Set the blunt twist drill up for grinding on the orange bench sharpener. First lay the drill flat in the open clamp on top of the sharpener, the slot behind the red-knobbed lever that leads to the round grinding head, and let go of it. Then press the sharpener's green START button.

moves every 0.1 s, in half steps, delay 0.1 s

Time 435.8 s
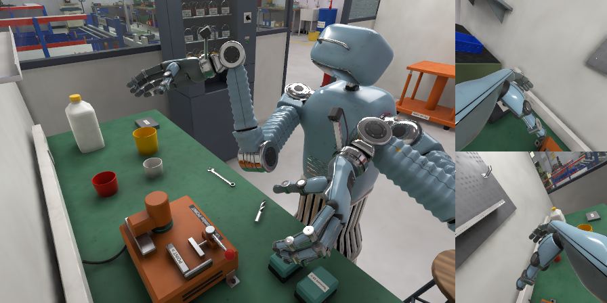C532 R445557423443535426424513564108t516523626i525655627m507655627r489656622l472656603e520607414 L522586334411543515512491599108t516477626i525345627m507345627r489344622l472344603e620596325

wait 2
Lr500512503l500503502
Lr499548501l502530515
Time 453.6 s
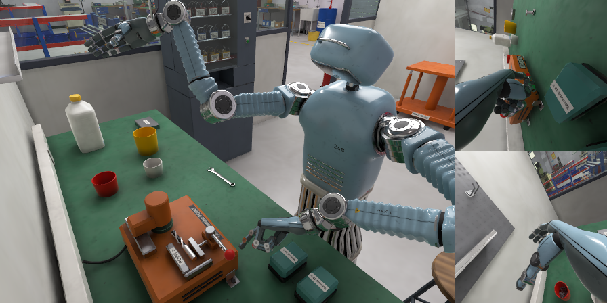C532 R405535459443535426424513564108t516523626i525655627m507655627r489656622l472656603e491580443 L520658365469577444575484436000t534381586i532334627m506437569r491442563l479442556e616585324

L485508489
L485502491
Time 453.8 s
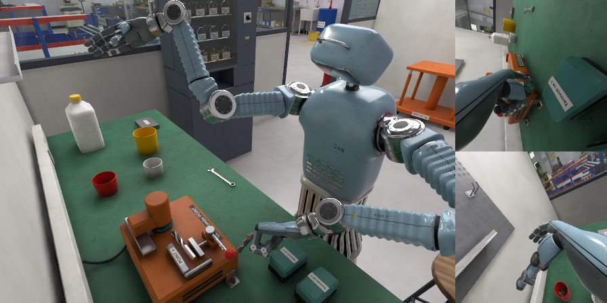C532 R405535459443535426424513564108t516523626i525655627m507655627r489656622l472656603e491580443 L518660364469577444575484436000t534381586i532334627m506437569r491442563l479442556e615586324

L485498491
L490498493
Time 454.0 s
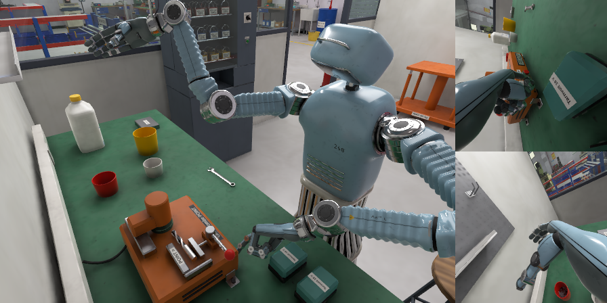C532 R405535459443535426424512564108t516523626i525655627m507655627r489656622l472656603e491580443 L516660363469577444575484436000t534381586i533334627m506437569r491442563l479442556e614587324

hold
Li498499500
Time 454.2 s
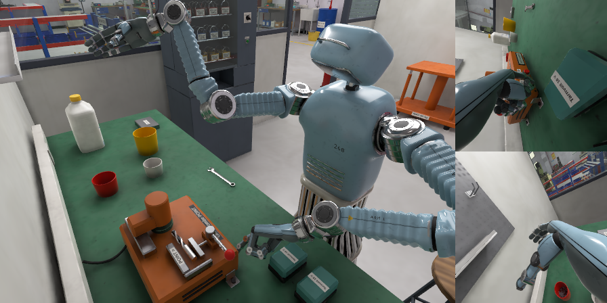C532 R405535459443535426424512564108t516523626i525655627m507655627r489656622l472656603e491580443 L516660363469577445575484436000t534381586i533334627m506437569r491442563l479442556e613586324

hold
L500498500i497499500
L513496510
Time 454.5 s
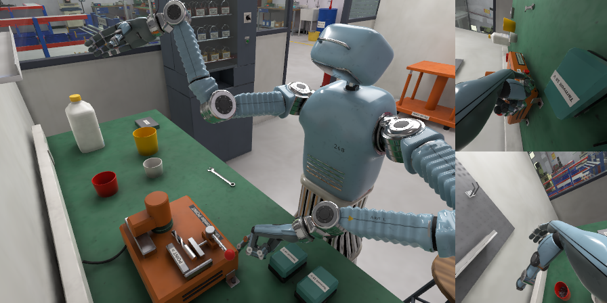C532 R405535459443535426424512564108t516523626i525655627m507655627r489656622l472656603e491580443 L516660363469577445575484435000t534381586i533333627m506437569r491442563l479442556e613586324

L525490523
L524470529e512482499
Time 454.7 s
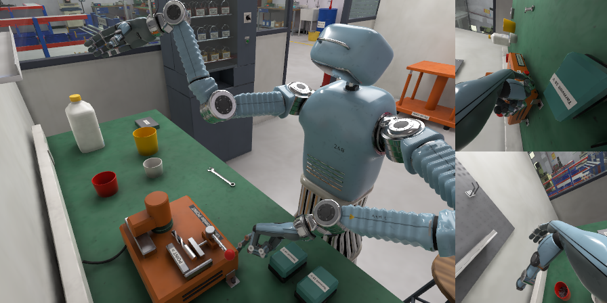C532 R405535459443535426424513564108t516523626i525655627m507655627r489656622l472656603e491580443 L517659364469577444575484436000t534381586i531333627m506437569r491442563l479442556e614586324

L517450530i501501500
L504436524
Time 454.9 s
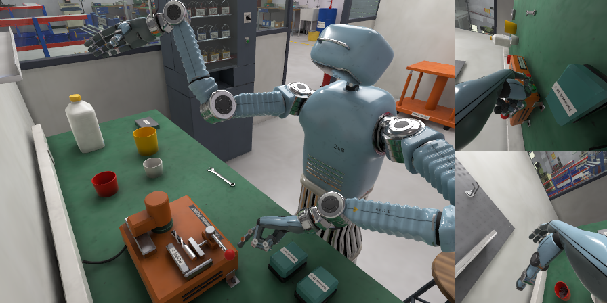C532 R405535459443535426424512564108t516523626i525655627m507655627r489656622l472656603e491580443 L520655367468577444575484436000t534381586i531333627m506437569r491442563l479442556e615585324

L492432516
L490436511
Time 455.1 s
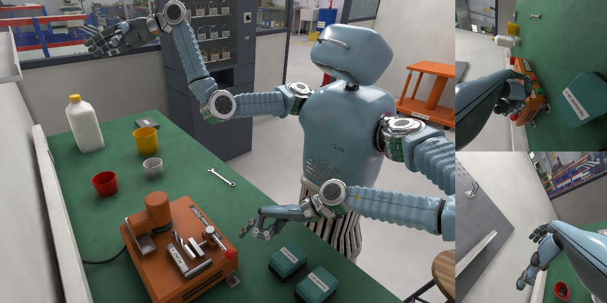C532 R405535459443535426424512564108t516523626i525655627m507655627r489656622l472656603e491580443 L520648370469577444575484436000t534381586i532334627m506437569r491442563l479442556e615580325

L491444509
L492452507
